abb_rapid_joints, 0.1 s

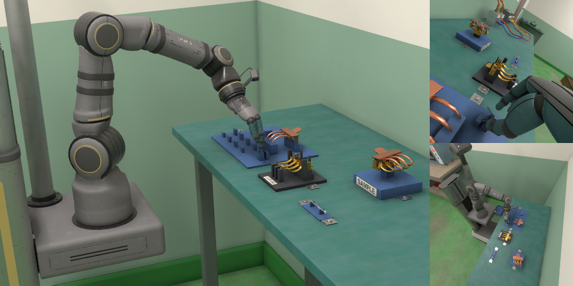R joints 34 0 46 117 -45 68 131, 435 -40 855, 28 -4 -96, -7 -100 2, 10, tips 12 23 105, 13 55 106, 5 36 62. Torso joints 357. Base. Camera -163 -1524 1399, 30 90 -32, 94 -33 -5
MoveAbsJ [33.5,-0.1,46.3,116.9,-44.6,68.0,131.4], vmax, fine, tool0;
g_MoveTo 10.1;
Set_thumb [12.5,23.2,104.8];
Set_index [12.6,55.4,105.6];
Set_middle [5.4,36.3,61.9];
Set_torso [357.1];
Set_base [0.0,0.0,0.0];

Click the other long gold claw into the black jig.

MoveAbsJ [33.9,-1.3,45.8,116.1,-43.5,68.4,129.3], vmax, fine, tool0;
g_MoveTo 10.0;
Set_index [12.4,55.5,105.6];
Set_middle [5.4,36.5,61.6];
Set_base [0.1,0.2,0.0];
